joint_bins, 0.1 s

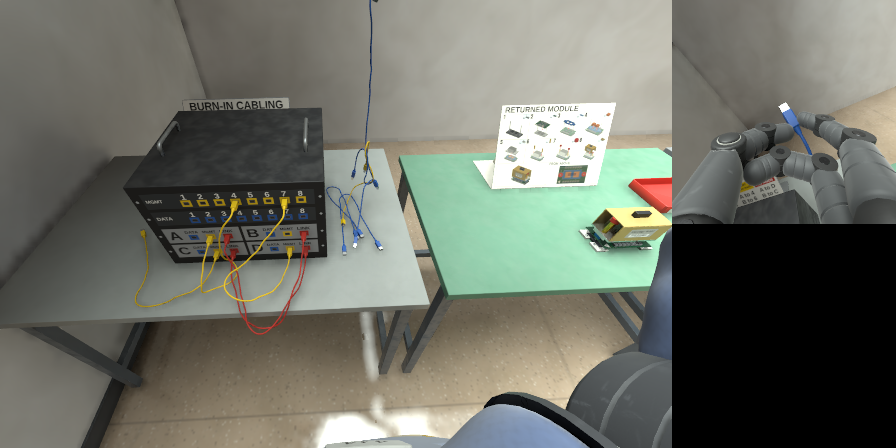R joints 125 46 -108 105 -56 -43 -94, 999 -304 1471, 95 -15 -26, -26 -84 -48, 0, tips 0 1 168, 15 26 178, -15 -24 120. Torso joints 755. Base. Head -14 46. Camera 135 -26 1571, 67 -16 -73, -24 -97 0

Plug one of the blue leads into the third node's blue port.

130 127 130 127 125 130 128 0 128 128 128 128 128 128 128 128 128 128 128 128 128 128 128
